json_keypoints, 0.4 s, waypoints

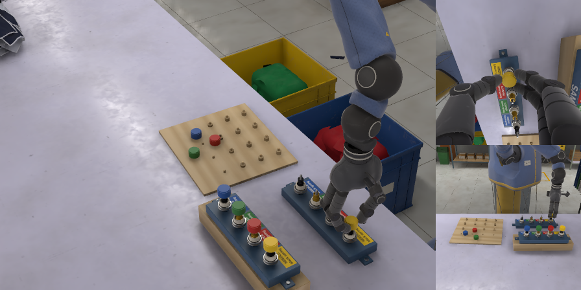R 697 -369 996, 0 1 -100, 65 -76 0, 22, tips 0 -24 177, 15 21 178, -15 22 178. Base. Camera 1848 -162 2124, -71 -32 -62, -38 92 -4
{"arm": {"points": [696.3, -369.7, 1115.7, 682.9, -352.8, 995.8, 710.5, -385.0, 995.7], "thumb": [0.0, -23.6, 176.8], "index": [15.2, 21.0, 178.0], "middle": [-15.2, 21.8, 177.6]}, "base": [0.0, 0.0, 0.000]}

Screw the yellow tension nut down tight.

{"arm": {"points": [696.3, -369.3, 1115.4, 688.2, -358.3, 995.5, 704.5, -378.2, 995.3], "thumb": [0.0, -15.4, 174.9], "index": [15.2, 16.3, 177.5], "middle": [-15.2, 17.8, 177.0]}, "base": [0.0, 0.0, -0.001]}
